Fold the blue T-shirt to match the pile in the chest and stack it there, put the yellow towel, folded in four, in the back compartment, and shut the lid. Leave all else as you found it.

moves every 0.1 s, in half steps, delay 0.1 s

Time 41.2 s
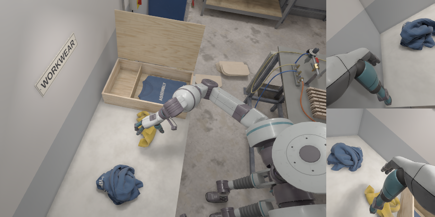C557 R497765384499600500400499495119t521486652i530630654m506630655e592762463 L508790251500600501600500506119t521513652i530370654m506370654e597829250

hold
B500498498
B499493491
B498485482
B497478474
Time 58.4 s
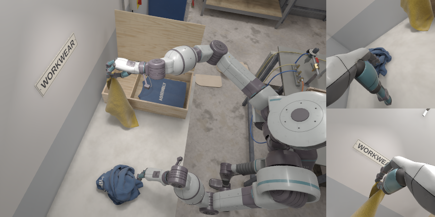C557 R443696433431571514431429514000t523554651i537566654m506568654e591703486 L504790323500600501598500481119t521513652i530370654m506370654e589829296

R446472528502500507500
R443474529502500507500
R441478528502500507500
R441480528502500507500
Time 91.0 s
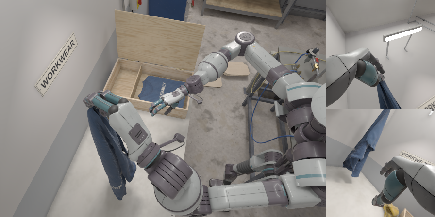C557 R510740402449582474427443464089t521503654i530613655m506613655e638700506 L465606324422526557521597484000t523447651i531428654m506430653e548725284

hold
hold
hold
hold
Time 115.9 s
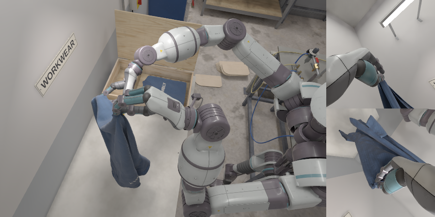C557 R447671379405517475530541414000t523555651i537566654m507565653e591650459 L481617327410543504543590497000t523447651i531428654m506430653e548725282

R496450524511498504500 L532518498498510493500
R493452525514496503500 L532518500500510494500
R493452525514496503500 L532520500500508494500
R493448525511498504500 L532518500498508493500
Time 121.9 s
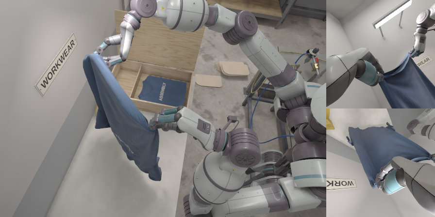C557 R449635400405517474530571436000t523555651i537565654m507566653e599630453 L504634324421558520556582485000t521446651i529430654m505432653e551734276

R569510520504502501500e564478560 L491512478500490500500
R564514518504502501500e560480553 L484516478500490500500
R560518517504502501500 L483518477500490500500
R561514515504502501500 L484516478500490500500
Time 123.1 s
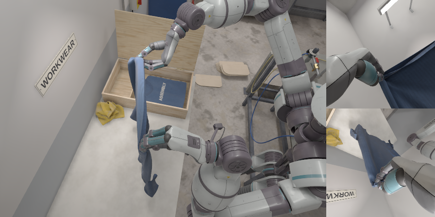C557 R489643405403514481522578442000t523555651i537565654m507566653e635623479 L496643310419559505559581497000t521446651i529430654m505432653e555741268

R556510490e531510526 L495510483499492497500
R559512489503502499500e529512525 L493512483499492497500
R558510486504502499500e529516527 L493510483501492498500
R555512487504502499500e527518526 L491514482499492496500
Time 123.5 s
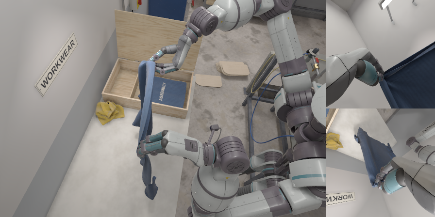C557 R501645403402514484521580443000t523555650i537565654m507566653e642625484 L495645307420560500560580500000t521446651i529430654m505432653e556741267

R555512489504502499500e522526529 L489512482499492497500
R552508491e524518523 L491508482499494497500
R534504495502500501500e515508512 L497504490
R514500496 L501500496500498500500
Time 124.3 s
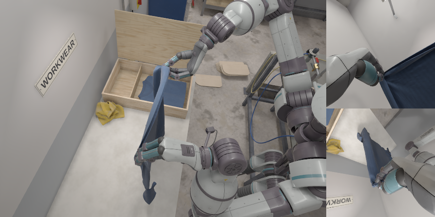C557 R513648400402514485520581445000t523555650i537565654m507566653e646628489 L493648303421562496562579503000t521446651i529430654m505432653e556742265

hold
hold
hold
hold
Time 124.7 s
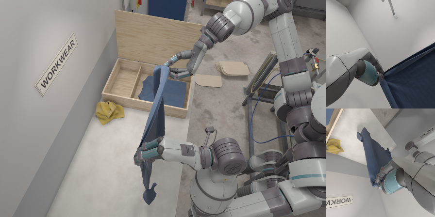C557 R513648400402514485520581445000t523555650i537565654m507566653e646628489 L494648303421562496562579503000t521446651i529430654m505432653e556742265

hold
hold
hold
hold
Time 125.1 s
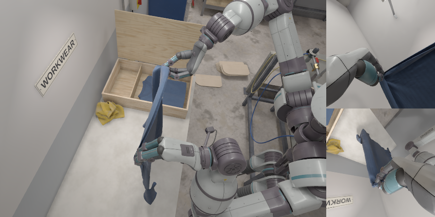C557 R513648400402514485520581445000t523555650i537565654m507566653e646628489 L493648303421562496562579503000t521446651i529430654m505432653e556742265

hold
hold
hold
hold
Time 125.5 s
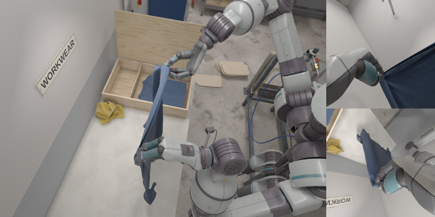C557 R513648400402514485520581445000t523555650i537565654m507566653e646628489 L493648303421562496562579503000t521446651i529430654m505432653e556742265

hold
hold
hold
hold
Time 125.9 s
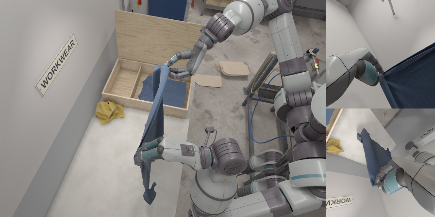C557 R513648400402514485520581445000t523555650i537565654m507566653e646628489 L493648303421562496562579503000t521446651i529430654m505432653e556742265

hold
hold
hold
hold
hold
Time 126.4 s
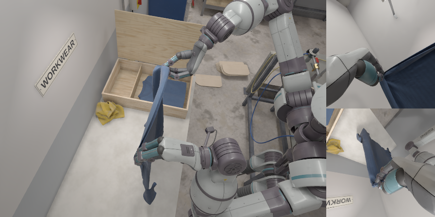C557 R513648400402514485520581445000t523555650i537565654m507566653e646628489 L493648303421562496562579503000t521446651i529430654m505432653e556742265

hold
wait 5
B498500500
B495500500
B493500500
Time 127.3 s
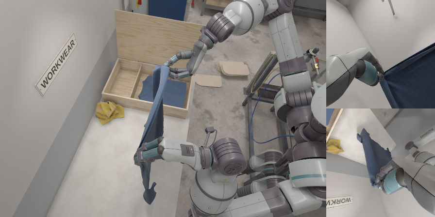C557 R513648400402514485520581445000t523555650i537565654m507566653e647629489 L494648303422562496562579503000t521446651i529430654m505431653e557742265

B492500500
B492500500
L501500498 B494500500
hold
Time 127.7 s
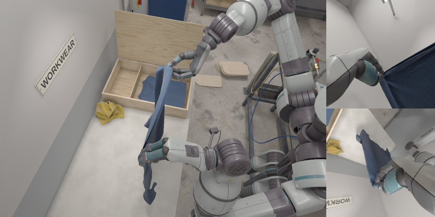C557 R517648399402514485520581445000t523555650i537565654m507566653e650628488 L498647302421562496562579503000t521446651i529430654m505431653e561742264

hold
hold
hold
hold
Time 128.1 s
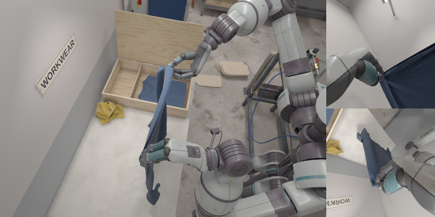C557 R517649399402514485520581445000t523555650i537565654m507566653e650629488 L497648302422562496562579503000t521446651i529430654m505431653e560742264

hold
L504498499
hold
hold
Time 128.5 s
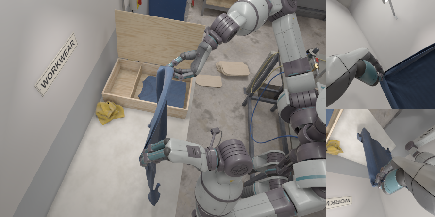C557 R517648399402514485520581445000t523555650i537565654m507566653e650628488 L498647302421562496562579503000t521446651i529430654m505431653e560742264

hold
R500500500
hold
hold
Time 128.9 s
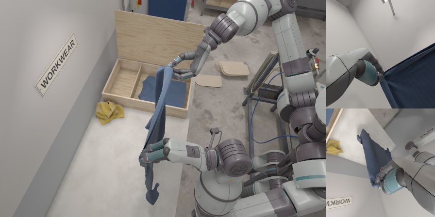C557 R517648399402514485520581445000t523555650i537565654m507566653e650629488 L497648302421562496562579503000t521446651i529430654m505431653e560742264

hold
hold
hold
hold
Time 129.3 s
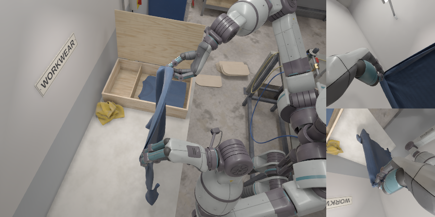C557 R517648399402514485520581445000t523555650i537565654m507566653e650628488 L498648302421562496562579503000t521446651i529430654m505431653e560742264

hold
hold
hold
hold
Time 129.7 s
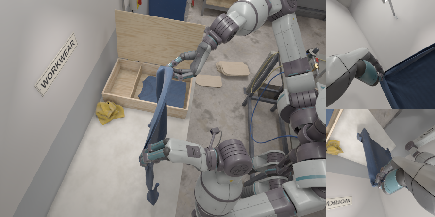C557 R517648399402514485520581445000t523555650i537565654m507566653e650628488 L498648302421562496562579503000t521446651i529430654m505431653e560742264

L500500500
hold
hold
hold
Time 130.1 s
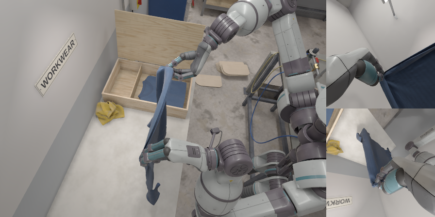C557 R517648399402514485520581445000t523555650i537565654m507566653e650628488 L498648302421562496562579503000t521446651i529430654m505431653e560742264

hold
hold
hold
hold
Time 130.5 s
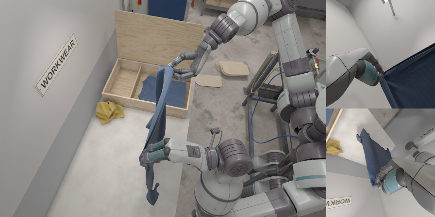C557 R517648399402514485520581445000t523555650i537565654m507566653e650628488 L498648302421562496562579503000t521446651i529430654m505431653e560742264

hold
hold
hold
hold
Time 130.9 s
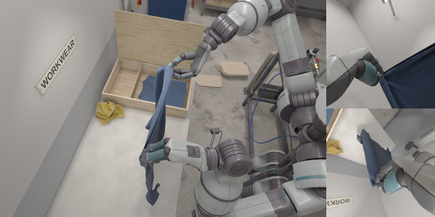C557 R517648399402514485520581445000t523555650i537565654m507566653e650628488 L498648303421562496562579503000t521446651i529430654m505431653e560742264

hold
hold
hold
hold
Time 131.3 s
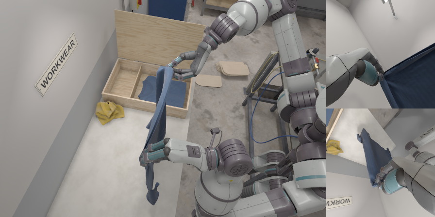C557 R517648399402514485520581445000t523555650i537565654m507566653e650628488 L498648303421562496562579503000t521446651i529430654m505431653e560742264

hold
hold
hold
hold
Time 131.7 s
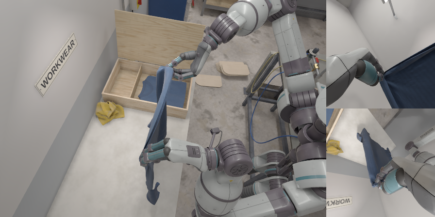C557 R517648399402514485520581445000t523555650i537565654m507566653e650628488 L498648303421562496562579503000t521446651i529430654m505431653e560742264

hold
hold
R500500500
hold
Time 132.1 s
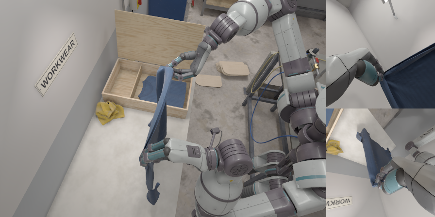C557 R517648399402514485520581445000t523555650i537565654m507566653e650628488 L498648303421562496562579503000t521446651i529430654m505431653e560742264

hold
R521498501499498496500 L522500503498488506500
R541498504499494491500 L544502509497478509500
R553496506499492489500 L555500513496474511500
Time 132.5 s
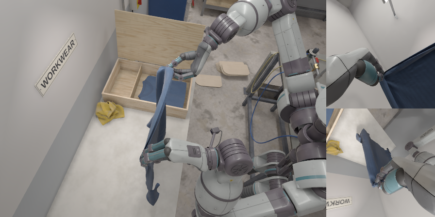C557 R518648399402515485521581445000t523555650i537565654m507566653e651629488 L499648302421561494561579504000t521446651i529430654m505431653e560742264

R555496506500492487500 L552500514496474511500
R551496505500494487500 L551500511495474513500
R546498503500494487500 L548504508496474511500
R546498501499492489500 L546504508496472511500
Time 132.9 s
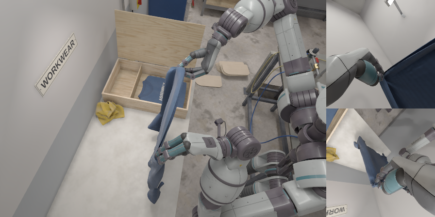C557 R530648400405523480531579447000t523555650i537565654m507566653e655632492 L510647304418553477551585513000t521446651i529430654m505431653e560742266

R548496502499492489500 L545502509496472511500e494498523
R549498504498494487500e509522516 L547502510496474511500e496510541
R547498504498494487500e506524515 L549502511494474511500e499518552
R544504502500492487500 L546506508493474508500e501524553
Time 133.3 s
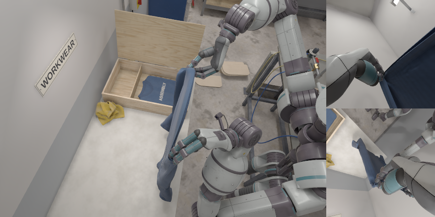C557 R541648400409532475541575448000t523555650i537565654m507566653e659636496 L522648305420544459539590521000t521446651i529430654m505431653e560744273

R543502498501492490500 L543508504494476506500e505524553
R544504496501492490500 L540510501494478504500e508528549
R544506496502492488500 L540508499494478506500e511530546
R543508498502492488500 L540510499494476506500e516534546
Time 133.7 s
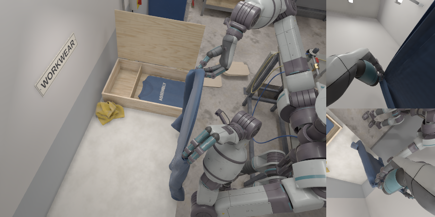C557 R551649399413540470550572451000t523555650i537565654m507566653e662638497 L532649305426538444531592523000t521446651i529430654m505431653e561750284

R541506497501492490500 L540510501494476506500e518534546
R537504498501492490500 L537510502494478506500e519532543
R535506497502494488500 L532510500494478506500e514524522
R528506497501496492500 L525506496497484503500e506508506
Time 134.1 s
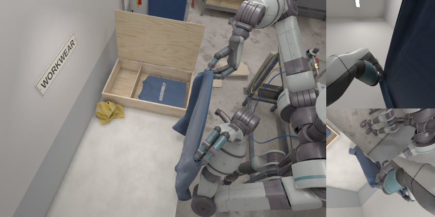C557 R560651398418547466558568455000t523555651i537565654m507566653e663638498 L541651305434532432522595523000t521446651i529429654m505431653e565756292

R521504495e500514506 L518504496498492499500e502500501
R516504497501498498500e494516506 L514504496498496499500
R511506499e490516505 L511506498500496500500
R511504499501498498500 L510504497500496500500
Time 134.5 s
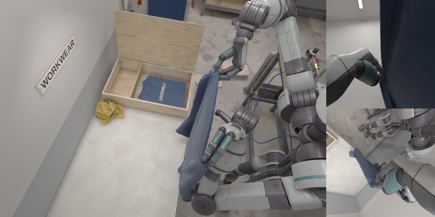C557 R564652398420549465560567457000t523555650i537565654m507566653e663641499 L545652304438531428520595523000t521446651i529429654m505431653e565757292

R511502499 L509502499500496500500
R507500498499498497500 L507502498
hold
R500500500
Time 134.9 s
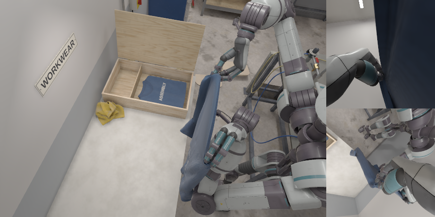C557 R566653397421550464561566457000t523555650i537565654m507566653e663642500 L547653304439531427519595524000t521446651i529429654m505431653e565757292

hold
hold
hold
hold
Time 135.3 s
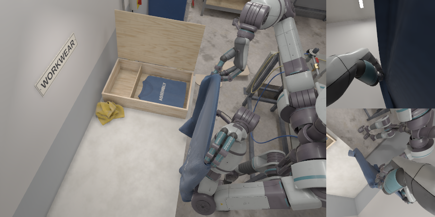C557 R566653397421550464562566457000t523555650i537565654m507566653e663642500 L547653304440531427520595524000t521446651i529429654m505431653e565757292

hold
hold
hold
hold
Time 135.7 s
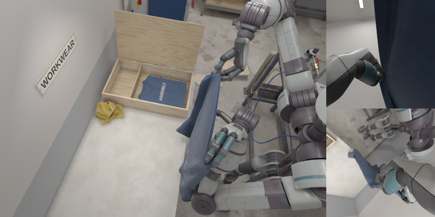C557 R566653397421550464562566457000t523555650i537565654m507566653e663642500 L547653304439531427520595524000t521446651i529429654m505431653e565757292

hold
hold
hold
hold
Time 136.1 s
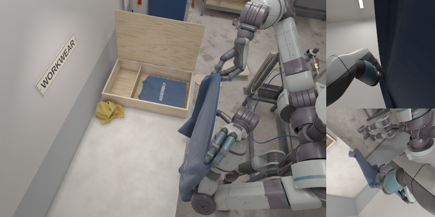C557 R566653397421550464562566457000t523555650i537565654m507566653e663642500 L547653304439531427520595524000t521446651i529429654m505431653e565757292

hold
hold
hold
hold
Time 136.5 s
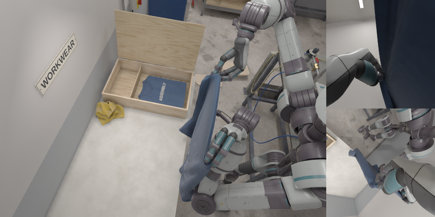C557 R566653397421550464562566457000t523555650i537565654m507566653e663642500 L547653304439531427520595524000t521446651i529429654m505431653e565757292

hold
hold
hold
hold
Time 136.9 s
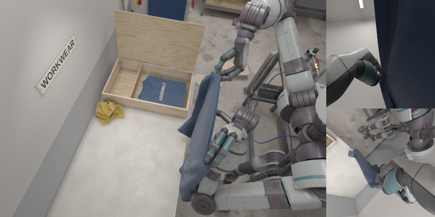C557 R566653397421550464562566457000t523555650i537565654m507566653e663642500 L547653304439531427520595524000t521446651i529429654m505431653e565757292

hold
hold
hold
hold
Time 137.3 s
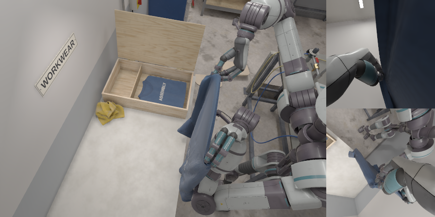C557 R566653397421550464562566457000t523555650i537565654m507566653e663642500 L547653304439531427520595524000t521446651i529429654m505431653e565757292

hold
hold
hold
hold
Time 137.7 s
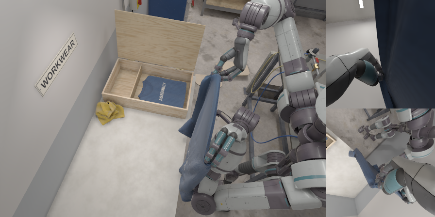C557 R566653397421550464562566457000t523555651i537565654m507566653e663642500 L547653304439531427520595524000t521446651i529429654m505431653e565757292

hold
hold
R501516498 L499516497
R501532496503500499500 L500532494
R500540494504500495500 L499540491
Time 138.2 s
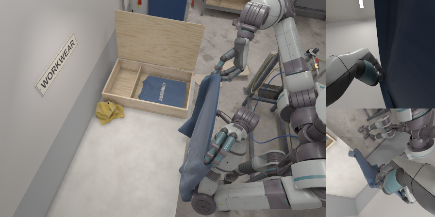C557 R566655397421550464562566458000t523555651i537565654m507566653e662643500 L547655304439531427520595524000t521446651i529429654m505431653e567760290

R500534494 L499538491e532544492
R501538492501498496500 L499540491e545556505
R500542494501498496500 L499542491e543554498
R501544492502500494500 L499544489501498498500e536542481
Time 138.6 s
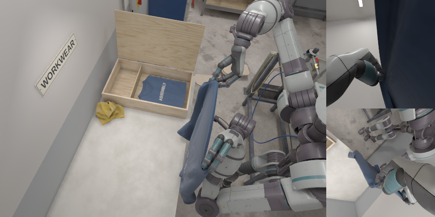C557 R566664395423553465564565459000t523555650i537565654m507566653e661644500 L547664302439531427520595524000t521446651i529429654m505431653e575771289

R498548487502500494500 L496550486501498496500e533538473
R495548483502500494500 L496550482503498497500e536538475
R495554483502500494500 L494554481503498497500e550550490
R497552484502500494500 L496552482505498498500e559556506
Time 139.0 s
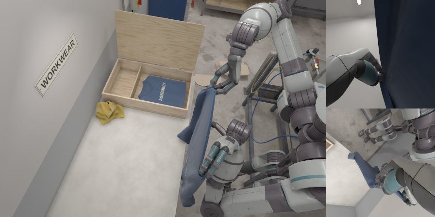C557 R565675393425557466566563460000t523555651i537565654m507566653e657645500 L546675299441533426521594526000t521446651i529429654m505431653e584780285

R499552485502500494500 L497554484505498498500e558552497
R498552487501500496500 L497552484503498497500e550538479
R497552484501500496500 L496552482503498497500e543532468
R496554482502500494500 L494554481503498497500e544532471
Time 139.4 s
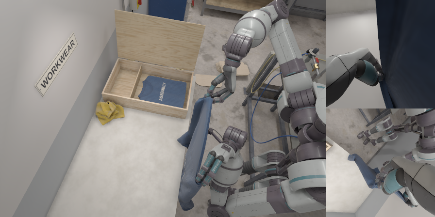C557 R564686389427560467568562461000t523555651i537565654m507566653e653646499 L545686296442537427523593529000t521445651i529429655m505431653e595789282

R494554481502498494500 L493554483503498497500e553538487
R492552487502498494500 L493552485503498497500e554536496
R490550492502500494500 L491550489505498498500e558536503
R487550495503500497500 L485550495506504494500e549530504
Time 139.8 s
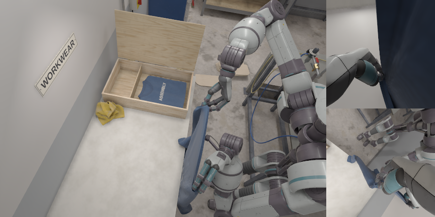C557 R563696386429563467571560462000t523555651i537565654m507566653e649646498 L544696292444539427524592531000t521445651i529429655m505431653e604795280

R481546500504500501500 L480546497508510490500e537520498
R474546502506502502500 L475546498508514488500e529514491
R471546505506502502500 L473544499510514489500e524512491
R471544505504502501500 L470544500510514489500
